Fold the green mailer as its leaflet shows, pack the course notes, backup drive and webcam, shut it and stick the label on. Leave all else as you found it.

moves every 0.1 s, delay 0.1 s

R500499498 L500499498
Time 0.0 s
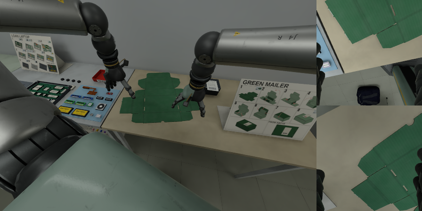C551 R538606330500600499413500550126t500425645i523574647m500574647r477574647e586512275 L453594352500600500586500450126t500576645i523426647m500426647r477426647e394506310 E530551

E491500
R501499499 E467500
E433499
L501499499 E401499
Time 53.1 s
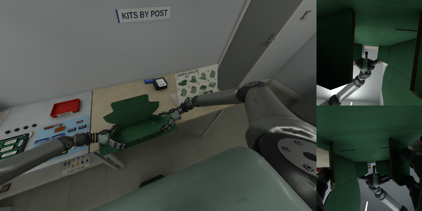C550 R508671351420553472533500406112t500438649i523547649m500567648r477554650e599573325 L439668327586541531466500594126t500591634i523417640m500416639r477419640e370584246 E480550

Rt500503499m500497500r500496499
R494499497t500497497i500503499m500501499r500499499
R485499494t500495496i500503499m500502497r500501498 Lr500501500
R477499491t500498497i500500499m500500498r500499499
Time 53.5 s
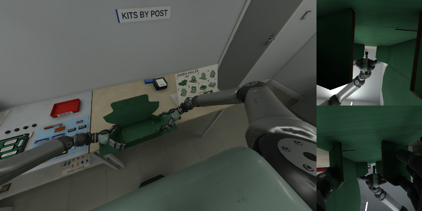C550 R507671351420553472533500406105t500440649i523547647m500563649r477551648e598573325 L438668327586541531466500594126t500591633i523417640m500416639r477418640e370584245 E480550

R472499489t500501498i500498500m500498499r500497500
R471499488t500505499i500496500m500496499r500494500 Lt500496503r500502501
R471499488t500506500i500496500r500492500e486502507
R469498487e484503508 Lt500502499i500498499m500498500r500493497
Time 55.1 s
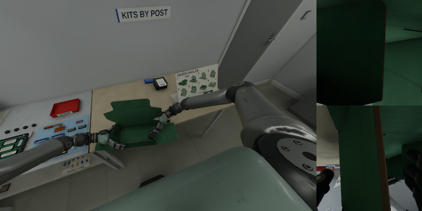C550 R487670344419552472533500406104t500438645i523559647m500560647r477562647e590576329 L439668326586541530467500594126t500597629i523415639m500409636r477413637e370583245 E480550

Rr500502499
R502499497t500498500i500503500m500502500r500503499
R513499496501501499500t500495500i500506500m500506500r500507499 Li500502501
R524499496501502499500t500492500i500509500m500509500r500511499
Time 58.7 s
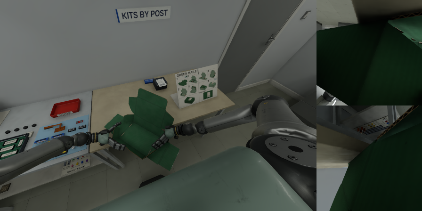C550 R497674332417553516480500402126t500399626i523601629m500601630r477601630e611580313 L439668327586541530467500594126t500594633i523409635m500408635r477409635e370584246 E480550

R501499514500495500500
R502499513500495500500
R502499513501494499500
R502499514501493499500 Lm500499500
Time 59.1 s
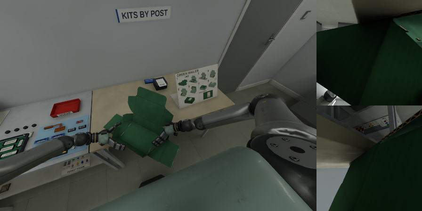C550 R498674338416553510489500401126t500399626i523601629m500601630r477601630e609579315 L439668327586541530467500594126t500594633i523409635m500409635r477409635e370584246 E480550

R501499514500493500500
R502499513500494500500
R501499513500494500500
R501498512500494500500
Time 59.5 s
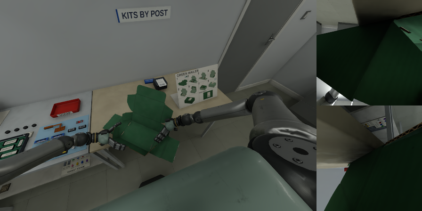C550 R498674343415553502497500400126t500399626i523601629m500601630r477601630e606578318 L439668327586541531466500594126t500594633i523409635m500408635r477409635e370584246 E480550

R501499507
hold
hold
hold
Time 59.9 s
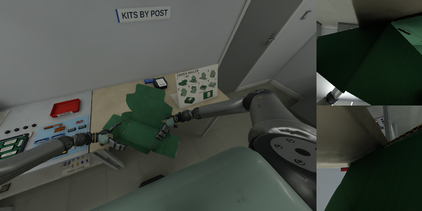C550 R498674346415553499501500400126t500399626i523601629m500601630r477601630e605577319 L439668327586541531466500594126t500594633i523409635m500408635r477409635e370584246 E480550

hold
hold
R499499499
hold
hold
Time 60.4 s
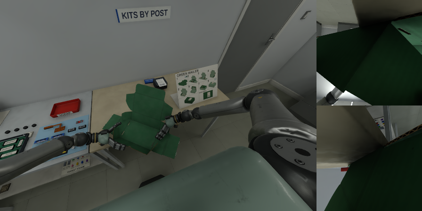C550 R498674346415553499501500400126t500399626i523601629m500601630r477601630e605577319 L439668327586541531466500594126t500594633i523409635m500408635r477409635e370584246 E480550

R500499500 L500496499m500499499r500501501
R498499506 L500478498t500496503i500503502m500502501r500504503
R495499513 L499459499500500501500t500492506i500507505m500506504r500508506
R494498516 L500453501500502504500t500489507i500510507m500509506r500510507
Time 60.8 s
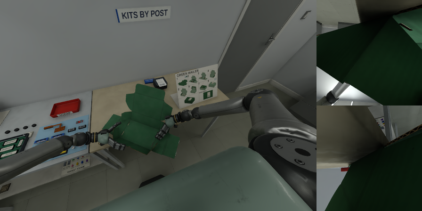C550 R497674348415553499501500400126t500399626i523601629m500601630r477601630e603578320 L439662327586541531466500594126t500592634i523410636m500408635r477410637e367579243 E480550

R494499516 L504459504499505506500t500488508i500511507m500511507r500511507
R494499517 L507474510497508509500t500488508i500511507m500512508r500512507
R494500517 L510490514496510512500t500490506i500510506m500511507r500512505
R494499517 L511497516496510514500t500490504i500510504m500511505r500512503
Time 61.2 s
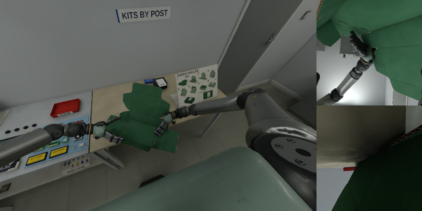C550 R495674356415553499501500400126t500399626i523601629m500601630r477601630e599579323 L441648330583551523474500597126t500580642i523422644m500420643r477423645e367568250 E480550

R495499517 L510499515496510515500t500489502i500511502m500511502r500511501
R495499516 L510498514496510514500t500493501i500511501m500511501r500510500
R495498514e486500508 L511498514496510514500t500496500i500511500m500511500r500510500
R496498509 L511499514496510514500t500497499i500510499m500510499r500510499
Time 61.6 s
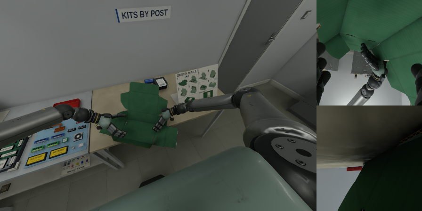C550 R492674363415553498501499400126t500399626i523601629m500601630r477601630e594580325 L445648336573568507488502599117t500569646i523436647m500434647r477437647e376560266 E480550

L511498515496510515500t500494499i500509499m500510499r500504499
L511499514496510515500t500491500i500503500m500504500r500504500
L511501513496509514500t500490500i500502500m500503500
L509513511497508511500t500498500i500502500m500503500r500503500
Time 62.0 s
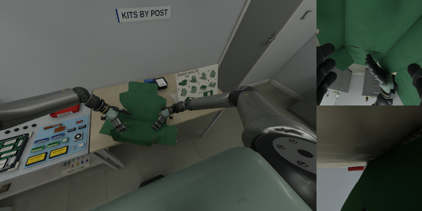C550 R491673365415553499501500400126t500399626i523601629m500601630r477601630e593579325 L450648343555583491504508600100t500562645i523444647m500444646r477445647e391552283 E480550

L506523508498506508500t500494501i500507500m500507500r500506500
R499499499501499499500 L503518503499503505500t500500499i500501500m500501500r500501500
Lt500496499r500499500
Lt500497499
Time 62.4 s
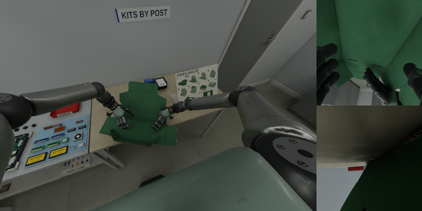C550 R491674365415553498502500400126t500399626i523601629m500601630r477601630e593579325 L451655346547587486509511599093t500559645i523448647m500448646r477448647e401554289 E480550

R500498498500500500500 L499499498
hold
L498503499
L489517500500503500500
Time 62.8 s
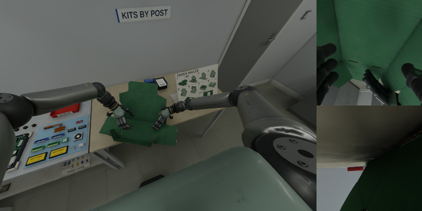C550 R492673365415553498502500400126t500399626i523601629m500601630r477601630e593579326 L451656346547587487508510599092t500556645i523447647m500447646r477447646e401554289 E480550

L480533501500506500500
L481542501500506500500
R499499499 L488543500500504500500
L494530499
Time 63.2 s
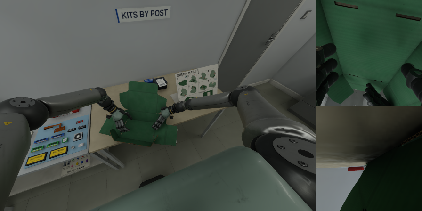C550 R492673365415553498502500400126t500399626i523601629m500601630r477601630e593579325 L444670347546587483516511598091t500556645i523447647m500447646r477447646e410565292 E480550

L498515499
L499507498
L499508497
L499508496
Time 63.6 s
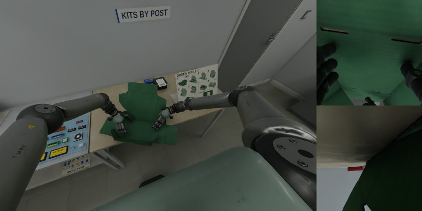C550 R491673365415553498502500400126t500399626i523601629m500601630r477601630e593579326 L443676348546587484517509598091t500555645i523446646m500447646r477447646e412569293 E480550

L499508496
hold
Lt500502501
R500499499t500501501i500498501m500499500r500498501 Lt500503501
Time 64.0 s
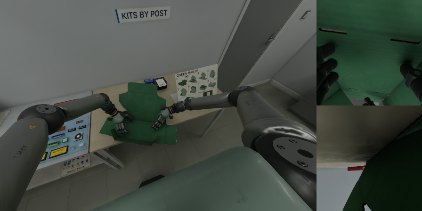C550 R491673365415553498502500400126t500399626i523601629m500601630r477601630e592579326 L443676349546587484517509598090t500554644i523445646m500447646r477447646e412569293 E480550

R508499497t500505505i500494504m500495503r500494504
R516499496t500508508i500491506m500491505r500491506 L499508495498500500500t500504501
R521500495t500511509i500489507m500489506r500489507
R521500494t500512510i500488508m500489507r500488508 Li500502501
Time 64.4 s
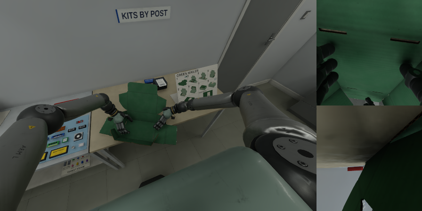C550 R498673364415553498502500400126t500406633i523591636m500591635r477591636e596578325 L443676349546587485516508598089t500554645i523445646m500447646r477447646e411569293 E480550

R520500494t500513509i500490506m500489507r500490506 Lt500505500
R519500495t500513508i500491506m500489507r500491506
R519499494500501498500t500513508i500490506m500489507r500490506 Lt500506499
R519499492500502496500t500513506i500489506m500489506r500489506 Li500502501
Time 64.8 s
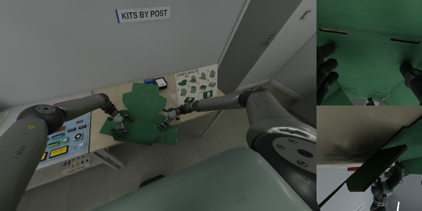C550 R506673362416554499501500400126t500418641i523581643m500581643r477581643e603576322 L443676349547587485517509598090t500554645i523445646m500447646r477447646e411569293 E480550

R518498490500504493500t500510504i500488504m500489504r500488504
R516498488499506490500t500509501i500489502m500489502r500489502 Lt500506499i500502501
R515498487499507489500i500490501m500490501r500490501
R513498487500506489500i500491500m500491500r500491500 Lt500506500
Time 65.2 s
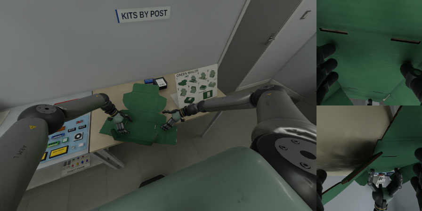C550 R515673356425566506492500400118t500430645i523566647m500565647r477565647e610570318 L443676349546587484517509598091t500555645i523446647m500447646r477447646e412569293 E480550

R508499491500503492500t500502500i500490500m500490500r500490500 L499508496t500506500
R502499497500501497500t500505500i500489500m500490500r500489500
Rt500509500i500489500m500489500r500489500 Lt500506500
Rt500511500i500489500m500489500r500489500
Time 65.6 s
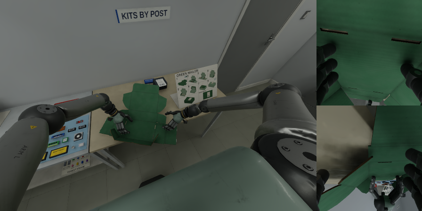C550 R516673355428569507490501400099t500436645i523553647m500553647r477552647e612568316 L443676349546587484517509598091t500555645i523446647m500447646r477447646e412569293 E480550

Rt500511500i500489500m500488500r500489500
Rt500510500i500489500m500488500r500489500 Lt500507499
R498500500t500509500i500488500m500488500r500489500
R498500501t500510500i500488500m500489500r500489500
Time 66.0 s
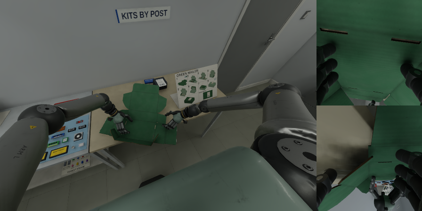C550 R516673355428569507490501400075t500447645i523539647m500539647r477540647e612568317 L443676349546587484517509598091t500555645i523446647m500447646r477447646e412569293 E480550

Rt500511500i500495500m500495500r500495500
R499500500t500511500i500495500m500495500r500495500 Lt500507500i500501500
Rt500511500
Rt500510500 Lt500508500
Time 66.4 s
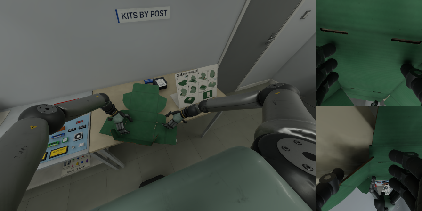C550 R516673355428569507490501400060t500457645i523534647m500534647r477534647e612568317 L443676349546587484517509598091t500555645i523446647m500447646r477447646e412569293 E480550

Rt500502500i500498500m500498500r500498500
Rt500508499i500495499m500495499r500494499
Rt500502500i500500499m500500499r500499500
R498499499500501500500i500500499m500500499 Lt500508499
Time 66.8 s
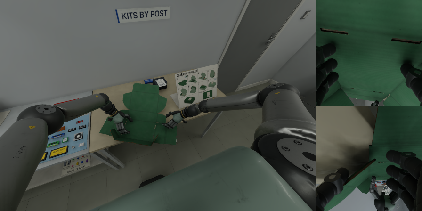C550 R516673355428569507490501400050t500464645i523531646m500531646r477531647e612569317 L443676349547587484517509598091t500555645i523446646m500447646r477447646e411569293 E480550

R490494495500504500500t500502500i500502500m500502500
R482488490500506500500r500502500 Li500500501
R479485487500504500500i500501501m500501501
R480484487e497495504
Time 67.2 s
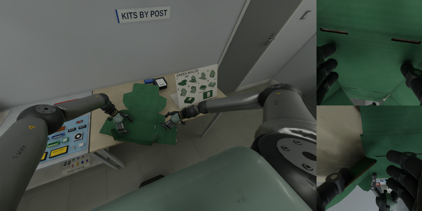C550 R510669352429569512484500401051t500464645i523533646m500533646r477533647e612568316 L443676349546587484517509598091t500555645i523446647m500447646r477447646e411569293 E480550

R478485491t500502500
R475487497 Lt500509499
R473492503
R473496507500500500500
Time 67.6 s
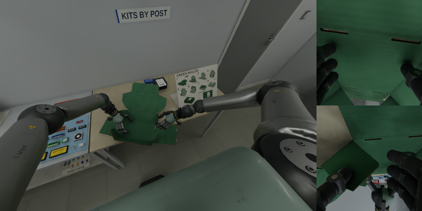C550 R500664350429569512484500401050t500465645i523533647m500533647r477533647e608567320 L443676349546587484517509598091t500555645i523446647m500447646r477447646e411569293 E480550

R474502509
R475506511t500501499
R478510513
R483510512 Lt500509498
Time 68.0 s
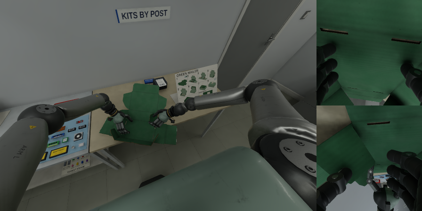C550 R490666355429569512484500401049t500467645i523533647m500533647r477533647e599571326 L443676349546587484517509598091t500555645i523446647m500447646r477447646e412569293 E480550

R503498497500500499500 Li500499500
R520482482500500497500t500499500
R518470477499500492500e518475494
R504467479497500487500e500471506
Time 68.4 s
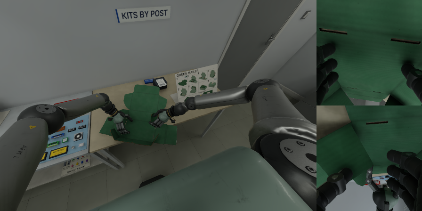C550 R494659349434575511484500401049t500467644i523533647m500533647r477533647e604566324 L442676349546587484517509598093t500557644i523447646m500447646r477447646e411569293 E480550

R493474485496500483500t500499501
R488483490496499482500 Lt500507500
R485495495495499482500
R484504498494500483500 Lt500506500
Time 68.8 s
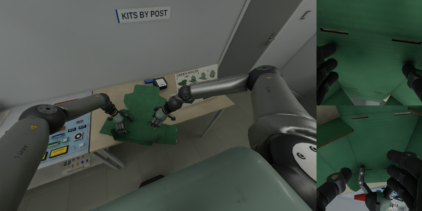C550 R491653345452588506485498401050t500466645i523533647m500533647r477533647e593557332 L443676349546587484517509598093t500557644i523446646m500447646r477447646e412569293 E480550

R482507500494500483500 Lt500506500
R483509500495499483500
R484516499495499485500 Li500499501
R487526500496500488500
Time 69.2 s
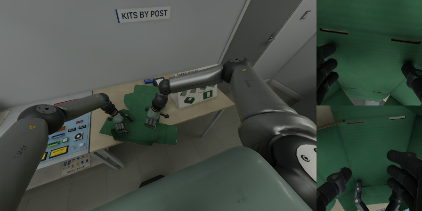C550 R485658345474597498485494401050t500465645i523533647m500533647r477533647e570555339 L443676349547587484517509598092t500556645i523446646m500447646r477447646e412569293 E480550

R493538500498500493500 Lt500506500
R498543500e478522500
R500530500e490515499
hold
